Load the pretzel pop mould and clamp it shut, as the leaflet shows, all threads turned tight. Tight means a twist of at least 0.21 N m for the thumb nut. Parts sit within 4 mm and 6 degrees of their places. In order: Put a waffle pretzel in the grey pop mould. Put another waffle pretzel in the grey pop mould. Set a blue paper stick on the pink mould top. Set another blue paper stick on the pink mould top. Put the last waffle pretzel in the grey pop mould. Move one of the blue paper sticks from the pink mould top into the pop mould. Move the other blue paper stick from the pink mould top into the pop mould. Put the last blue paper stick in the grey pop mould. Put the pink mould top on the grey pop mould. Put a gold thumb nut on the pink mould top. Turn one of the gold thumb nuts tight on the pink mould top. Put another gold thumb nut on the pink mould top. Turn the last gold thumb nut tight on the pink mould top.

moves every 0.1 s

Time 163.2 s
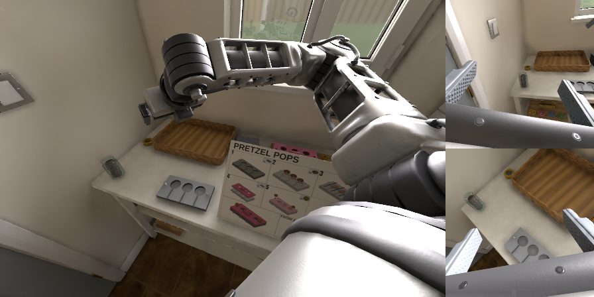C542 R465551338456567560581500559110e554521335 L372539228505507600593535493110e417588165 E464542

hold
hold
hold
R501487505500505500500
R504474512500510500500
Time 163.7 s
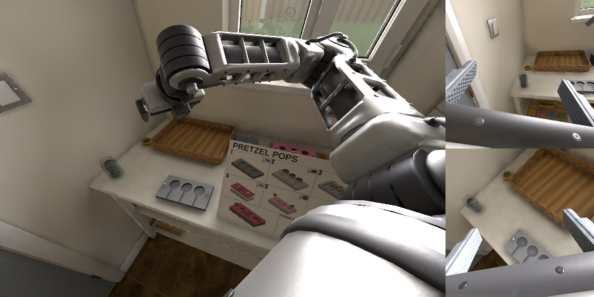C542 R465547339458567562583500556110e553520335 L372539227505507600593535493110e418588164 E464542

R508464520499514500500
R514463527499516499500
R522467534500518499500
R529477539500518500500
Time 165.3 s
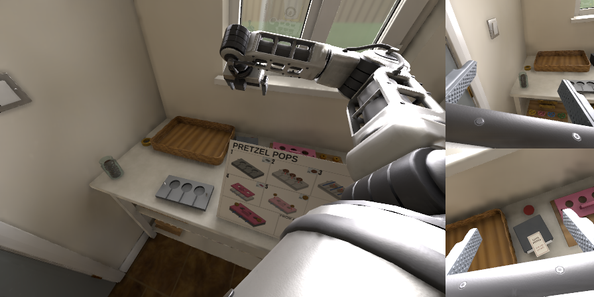C542 R527554387532570563589500455110e576525329 L372539227505507600593535493110e418588164 E464542

R546527511499518500500
R546527509499518500500
R547526506500519501500
R547526504500519501500
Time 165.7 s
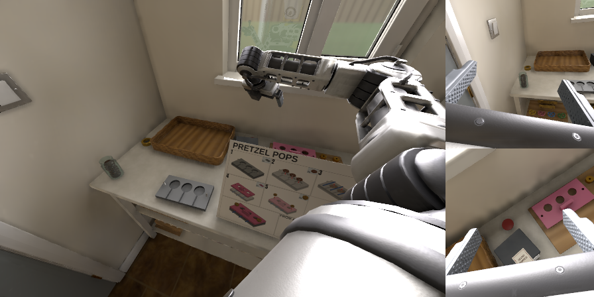C542 R547566391548571552573501432110e582529326 L372539227505507600593535493110e418588164 E464542

R547525501499518501500
R547525498499518501500
R548524494499518501500
R548523491499518501500
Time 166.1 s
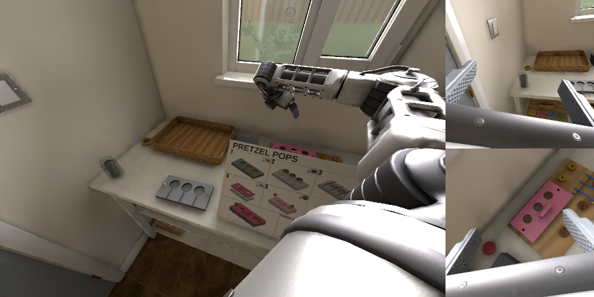C542 R568576390558573536552500415110e588532323 L372539227505507600593535493110e418588164 E464542

R548521488499518501500
R547520484499518501500
R545519480500518501500
R541519478500517501500
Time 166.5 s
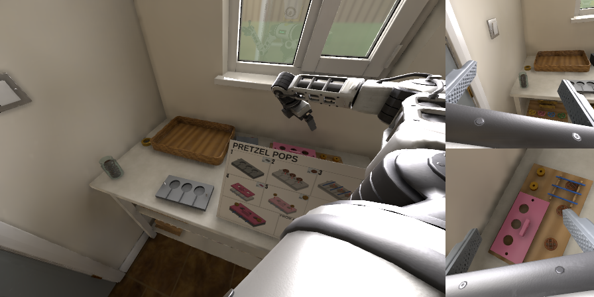C542 R587585383565574519528501404110e595534317 L372539227505507600593535493110e418588164 E464542

R530519481499514500500
R518518486499510500500
R507511493500505500500
R502504498
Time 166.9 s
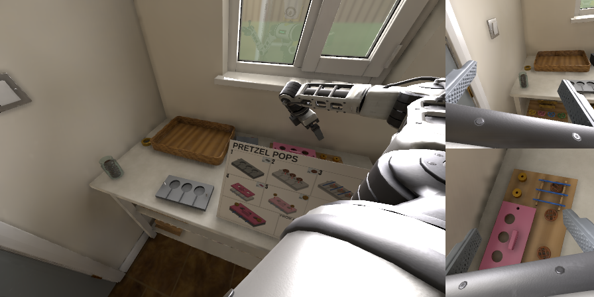C542 R594591378566574510515500401110e598534314 L372539227505507600593535493110e418588164 E464542

hold
hold
hold
R496510497500503501460
R491522495500506503460
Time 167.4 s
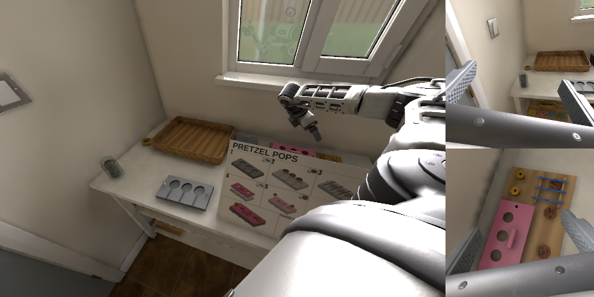C542 R593594377566575508513500401089e597534315 L372539227505507600593535493110e418588164 E464542

R487534492500508504460
R484540491500510505473e487504513
R483543489500511505500
R482542490500511505500
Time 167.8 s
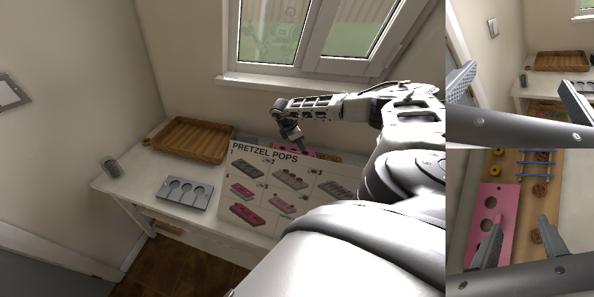C542 R587611373561579499498501400047e592537320 L372539227505507600593535493110e418588164 E464542

R484541490500510505500
R485535492500508505500
R489527493500506504500
R492519495500505502500
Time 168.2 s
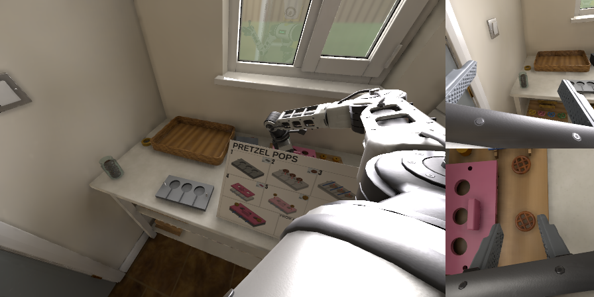C542 R581625370556583492486500401047e586541323 L372539227505507600593535493110e418588164 E464542

R496510497500503501500
R498503499
hold
hold
hold
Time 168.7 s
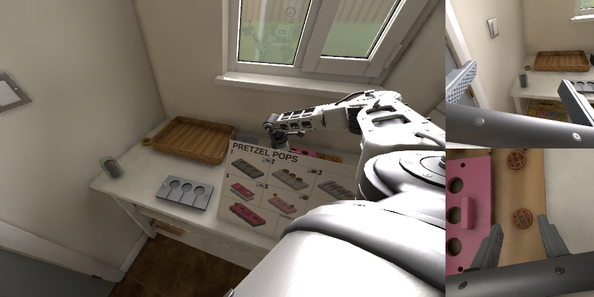C542 R580627369555583491484500401047e585543324 L372539227505507600593535493110e418588164 E464542

R505509500
R511518499
R512522497500499500500
R510521498
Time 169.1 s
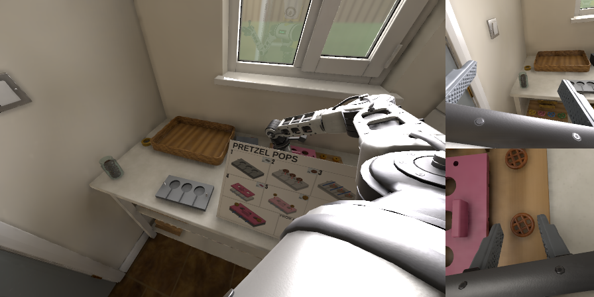C542 R584634368555583492485500401047e584545324 L372539227505507600593535493110e418588164 E464542

R508519499
R506516499
R503512499
R501508499
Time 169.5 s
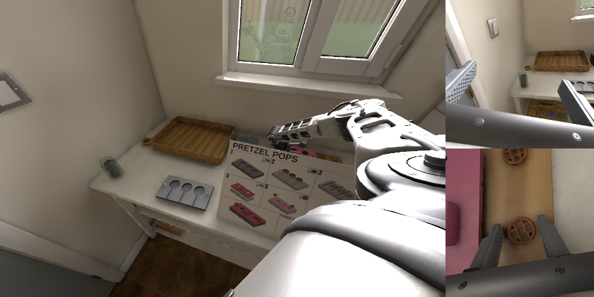C542 R586640368555583492485500401047e583548324 L372539227505507600593535493110e418588164 E464542

R501504500
hold
hold
R499500500
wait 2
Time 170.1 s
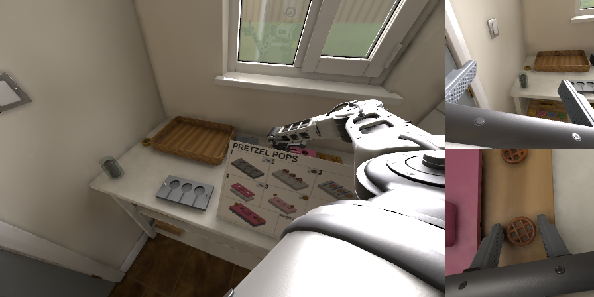C542 R586641368555583492485500401047e582548325 L372539227505507600593535493110e418588164 E464542

R500500500500500500490
hold
hold
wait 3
R500492500
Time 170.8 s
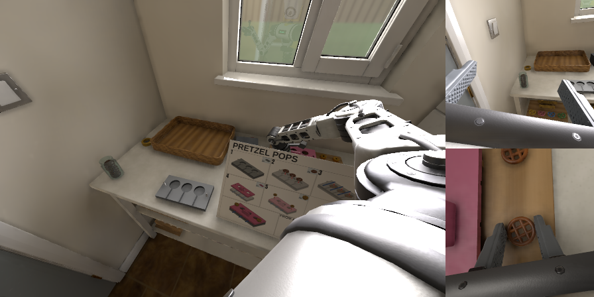C542 R586641368555583492485500401038e582548325 L372539227505507600593535493110e418588164 E464542

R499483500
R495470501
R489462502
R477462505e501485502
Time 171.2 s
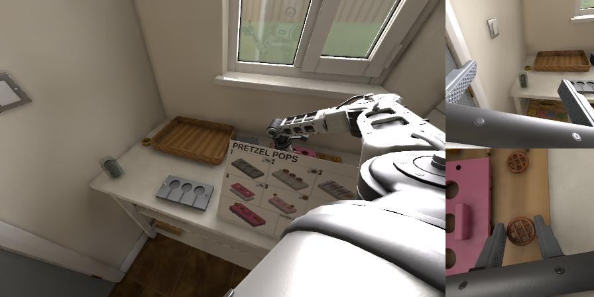C542 R584629369555583492486500401038e586543323 L372539227505507600593535493110e418588164 E464542

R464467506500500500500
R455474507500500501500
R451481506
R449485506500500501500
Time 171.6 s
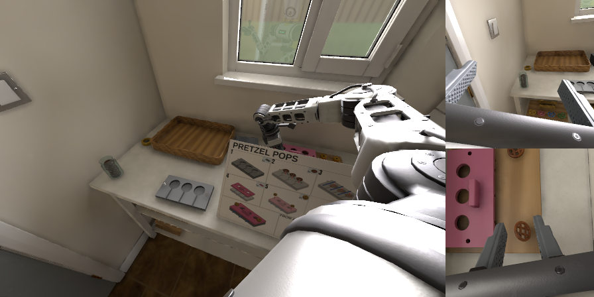C542 R566617371554584492486500401037e580540327 L372539227505507600593535493110e417588164 E464542

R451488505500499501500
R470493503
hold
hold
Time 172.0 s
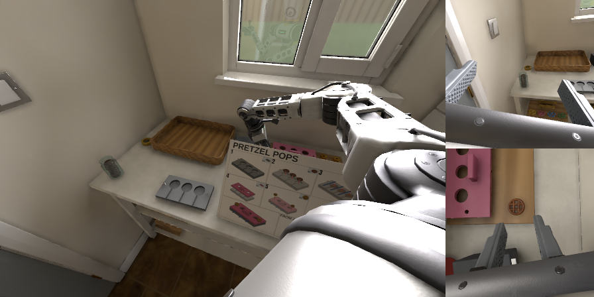C542 R553614372554584493486500401037e573541331 L372539227505507600593535493110e418588164 E464542

R509509501500499503510
R517518502501497506500
R524525502501497508500
R525528502501496509500
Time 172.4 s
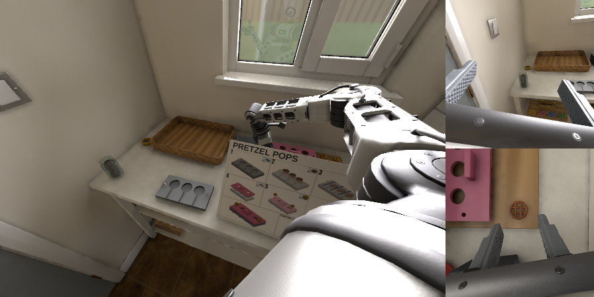C542 R559620373548588495489500401047e578542328 L372539227505507600593535493110e417588164 E464542

R521529502501496509500
R515528501501497508500
R510527500500498505500
R507524500500499502500
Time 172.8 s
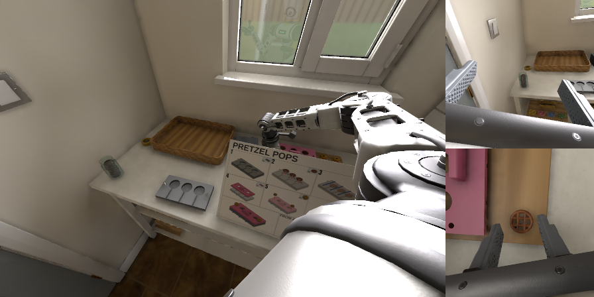C542 R566633374538592498494500400047e582544325 L372539227505507600593535493110e417588164 E464542

R504520500
R503517500
R502513500
R502509499
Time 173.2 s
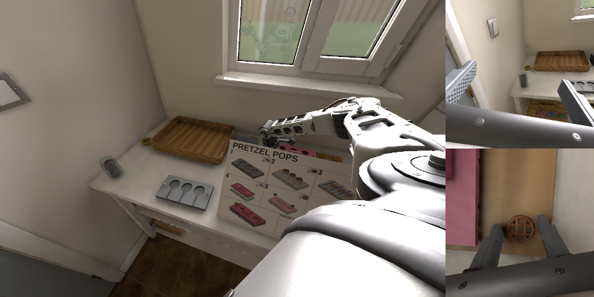C542 R568640374538593498494500400047e580547326 L372539227505507600593535493110e417588164 E464542

hold
R500501500
hold
hold
R500500500500500500490
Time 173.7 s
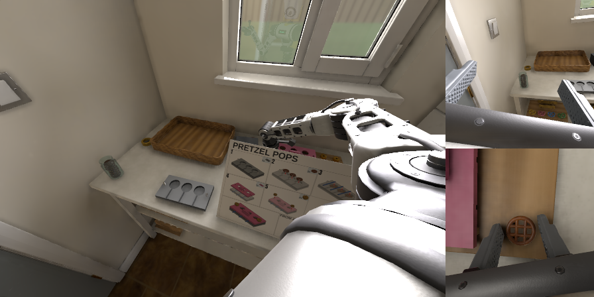C542 R568641374538593498494500400047e580548326 L372539227505507600593535493110e417588164 E464542

hold
hold
hold
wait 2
R500492500
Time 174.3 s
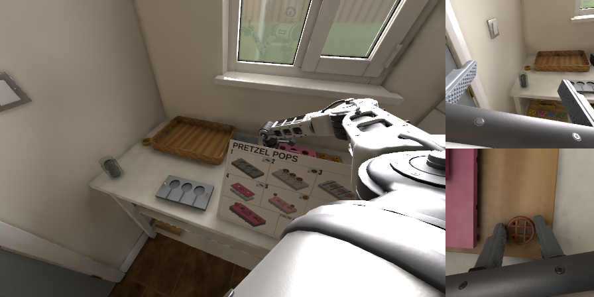C542 R568641373538593498494500400038e580548326 L372539227505507600593535493110e417588164 E464542

R500483500
R499470502
R497460506
R491457515
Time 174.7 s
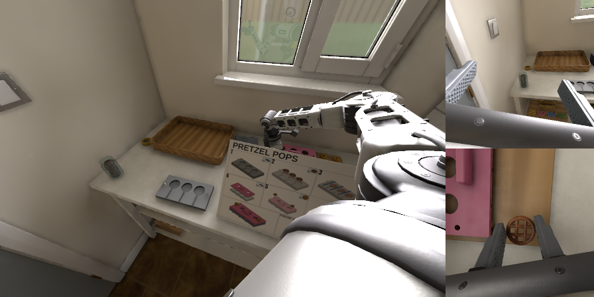C542 R567627375537593498494500400038e584543325 L372539227505507600593535493110e417588164 E464542

R484461523
R472472527e472497517
R461483528500500499500e459500520
R454489523e454501519
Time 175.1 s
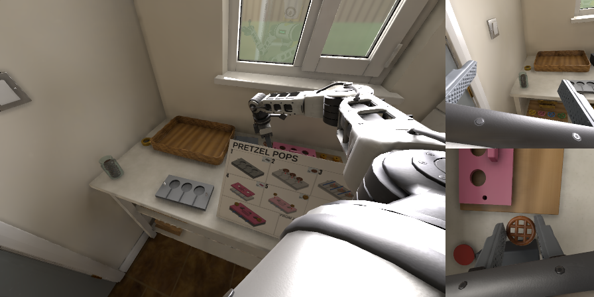C542 R554616387538592498494500400038e573541330 L372539227505507600593535493110e417588164 E464542

R451491515500500499500e456502514
R450489507
R449487501500500499500
R449484496
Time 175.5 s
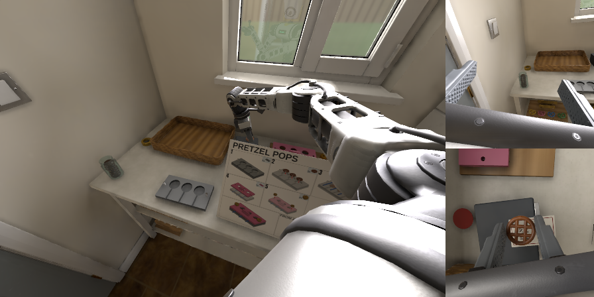C542 R532611389539592497494500400038e556542335 L372539227505507600593535493110e417588164 E464542

R450482492501500499500
R452481488
R454480485500499499500
R456479483499497499500
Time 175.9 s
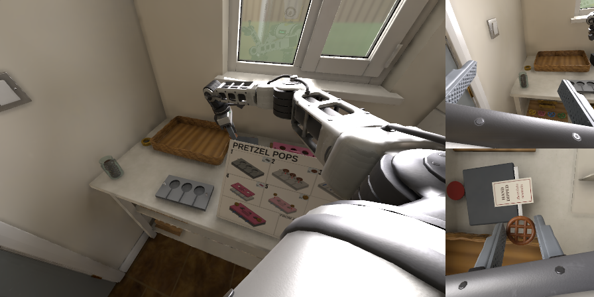C542 R512603383541591498495500400038e543539336 L372539227505507600593535493110e417588164 E464542

R458479482500494500500
R462480481500489500500
R465481482500484500500
R466482482500482500500
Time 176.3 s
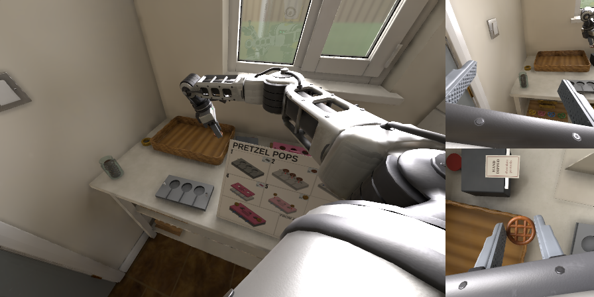C542 R496594375540591506514501401038e536535336 L372539227505507600593535493110e417588164 E464542

R467482480500481500500
R468482478499482500500
R468483477499482500500
R469484476500482501500
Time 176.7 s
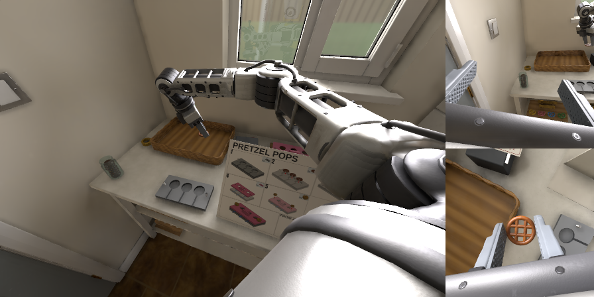C542 R482586366537591516540500408038e531532335 L372539227505507600593535493110e417588164 E464542

R470485474500482501500
R471487471499482501500e486488497
R473490469499482500500e487482495
R477497466500482500500e489487496
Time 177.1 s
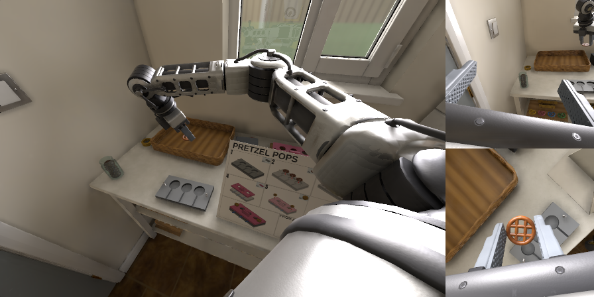C542 R470581353531592525563500422038e525525334 L372538227505507600593535493110e418587164 E464542

R482506464499482500500
R490517468499482501500
R499529473499482501500
R506536480499482501500
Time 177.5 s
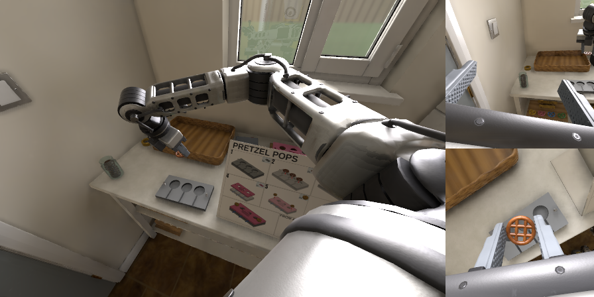C542 R467590340522592532582500442038e524528334 L372539227505507600593535493110e418588164 E464542

R510539487499482500500
R512540492499482500500
R513541495499482500500
R513541497499481500500
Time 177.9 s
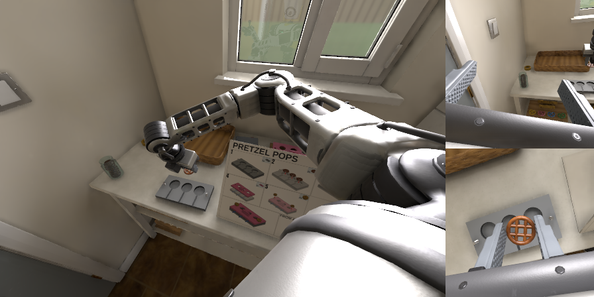C542 R472608336513593536594500467038e531535335 L372539227505507600593535493110e418588164 E464542

R512541499499481500500
R510540501500482501500
R508539501500484501500
R505532500500486500500
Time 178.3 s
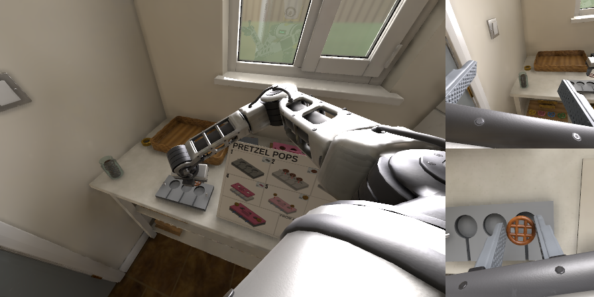C542 R476625336503593537600500492038e537543335 L372539227505507600593535493110e417588164 E464542

R503524501500490500500
R501513501500495500500
R500504500500498500500
hold
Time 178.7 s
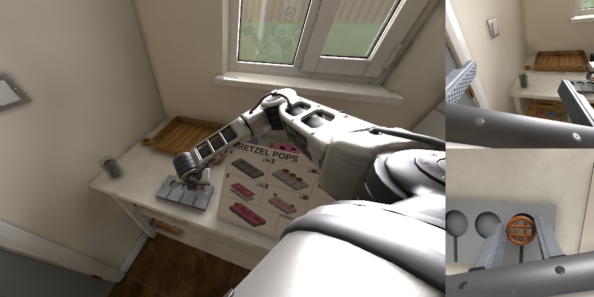C542 R476630337500593537600500499038e538546335 L372539227505507600593535493110e418588164 E464542

hold
R500508500
R500515500
R500517499
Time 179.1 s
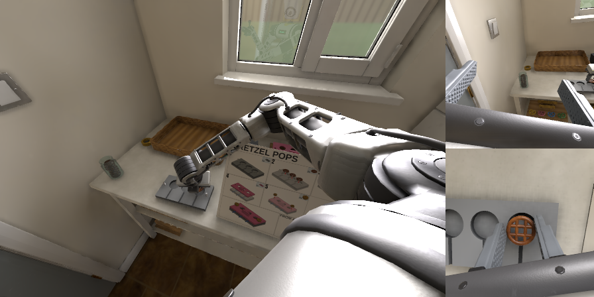C542 R476634337500593537600500499038e537548335 L372539227505507600593535493110e418588164 E464542

R500514500
R500511499
R500507500
R500504500
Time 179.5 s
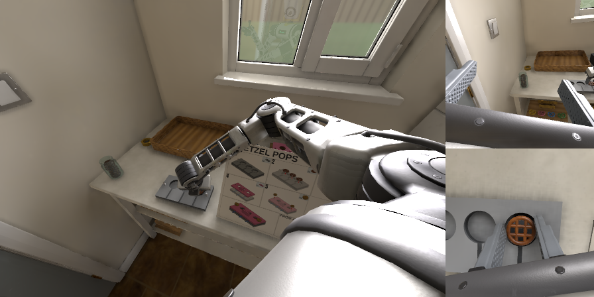C542 R476638336500593537600500499038e536551334 L372539227505507600593535493110e418588164 E464542

hold
hold
R500500500500500500509
hold
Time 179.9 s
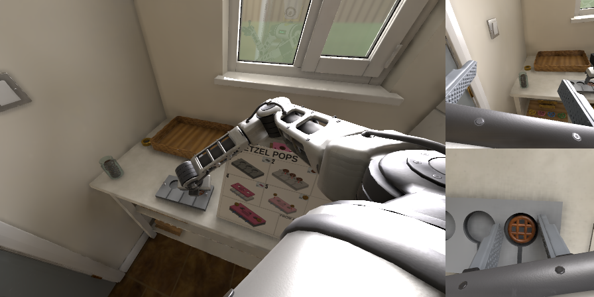C542 R476638336500593537600500499047e536551334 L372539227505507600593535493110e418588164 E464542

hold
hold
R500490500
R500480502500501500500
R501472513501506500500
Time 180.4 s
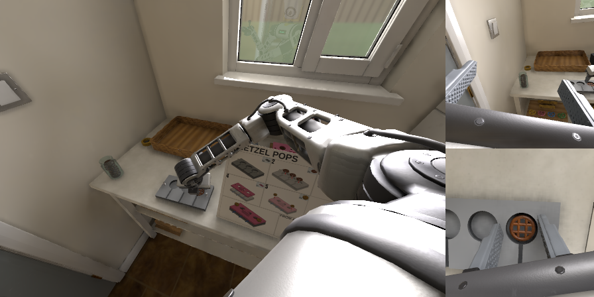C542 R476634337500593537600500499047e537549334 L372539227505507600593535493110e418588164 E464542

R504470526502512500500e506483504
R508471538502516500500e508481504
R513474544502518499500
R518477546502518499500
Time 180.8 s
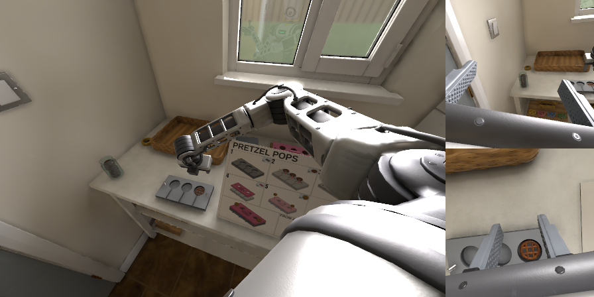C542 R480621351509592539597500477047e540542336 L372539227505507600593535493110e417588164 E464542

R522480545502518499500
R528483542502518499500
R534485538502518499500
R541488533503518499500
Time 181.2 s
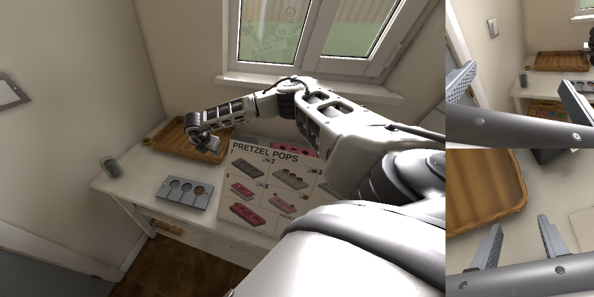C542 R491614369521590537588500452047e546539336 L372539227505507600593535493110e417588164 E464542

R547490527503518499500e524493499
R551494519502518499500e526493498
R553497512502518498500
R555500506502518498500
